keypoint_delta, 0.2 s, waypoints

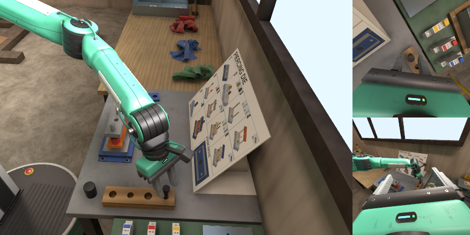R -311 259 237, 83 15 53, 55 -11 -83, 110. L 5 589 347, 22 95 -21, -69 0 -73, 38. Camera 671, 4 69 72, 100 -5 0

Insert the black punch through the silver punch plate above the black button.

R500500500500500501500500501 L499490501528500526476500471
